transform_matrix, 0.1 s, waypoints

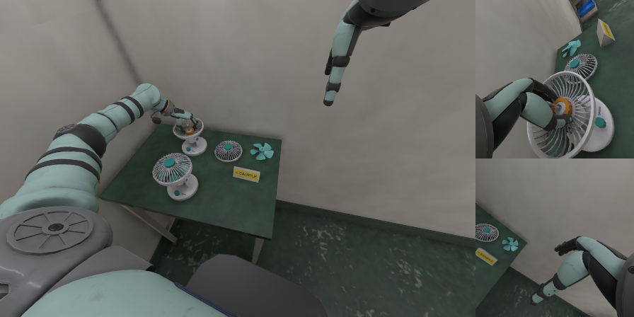R 405 -3 467, 0 0 -100, 100 0 0, 81, tips 13 -10 103, 18 89 104, 3 90 105. L 560 467 111, 0 -1 -100, -68 73 0, 32, tips 20 -16 104, 16 -63 105, 2 -59 104. Base. Camera 116 32 594, 58 26 -77, 37 -93 -4
right matrix: -0.001 1.000 -0.003 0.405 1.000 0.001 0.002 -0.003 0.002 -0.003 -1.000 0.467; gripper: 0.081; thumb: 0.013 -0.010 0.103; index: 0.018 0.089 0.104; middle: 0.003 0.090 0.105
left matrix: -0.732 -0.682 -0.001 0.560 -0.682 0.732 -0.006 0.467 0.005 -0.003 -1.000 0.111; gripper: 0.032; thumb: 0.020 -0.016 0.104; index: 0.016 -0.063 0.105; middle: 0.002 -0.059 0.104
base: 0.000 0.000 0.000

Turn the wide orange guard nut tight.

right matrix: 0.000 1.000 -0.002 0.404 1.000 0.000 -0.001 -0.003 -0.001 -0.002 -1.000 0.467
left matrix: -0.813 -0.582 -0.006 0.560 -0.582 0.813 0.002 0.465 0.004 0.005 -1.000 0.106; gripper: 0.017; thumb: 0.014 -0.045 0.095; index: 0.017 -0.043 0.100; middle: 0.003 -0.051 0.102
